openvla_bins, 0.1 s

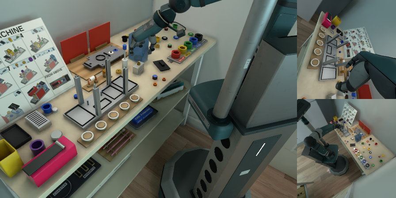R -28 -184 858, -13 53 84, -96 13 -24, 35, tips 15 12 124, 15 81 125, 6 44 75. Base. Camera 1471, 7 -74 -66

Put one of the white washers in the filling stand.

123 139 120 128 122 122 94 128 128 128 128 128 128 128 128 128 128 128 128
